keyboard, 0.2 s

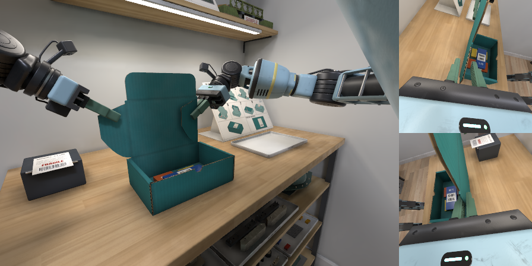R -21 97 569, -63 58 -52, -64 0 77, 6. L -209 73 432, 62 57 54, 65 1 -76, 26. Base. Camera 1086, 0 26 96, 100 1 0

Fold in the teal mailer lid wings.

R> x6 L> a31 f9 s22 q3
